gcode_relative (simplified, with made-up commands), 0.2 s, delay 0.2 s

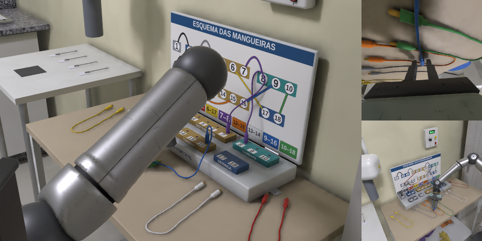R 617 -9 22, 14 55 -83, -97 25 0, 23. Base. Camera -427 -232 639, 90 5 -43, 6 -100 1

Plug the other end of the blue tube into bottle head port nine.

G91 G1 X-0.2 Y-0.9 Z-0.6
